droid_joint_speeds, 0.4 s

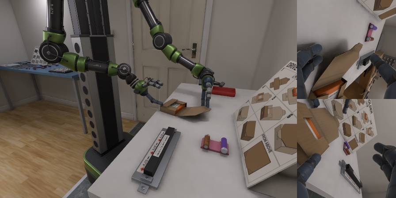R joints -45 -23 101 -30 -39 69, 446 -40 96, 99 3 -12, 13 -31 94, 98, tips 0 -58 146, 12 58 147, -12 58 147. L joints 8 24 39 98 -77 62, 638 87 61, 31 -72 -63, 24 -58 78, 89, tips 0 54 146, 12 -53 147, -12 -53 146. Torso joints 699. Base. Camera 828 -598 355, -58 72 -38, 78 62 -2

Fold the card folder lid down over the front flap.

[0.00, 0.00, 0.00, 0.00, 0.00, 0.00, 0.04, 0.000, -0.005, -0.003, 0.000, 0.000, 0.000, 0.000, 0.000, 0.000, -0.11, -0.10, 0.26, 0.02, 0.01, 0.15, 0.29, 0.000, 0.000, 0.000, 0.000, 0.000, 0.000, 0.000, 0.000, 0.000, 0.000, 0.000, 0.000, 0.000]
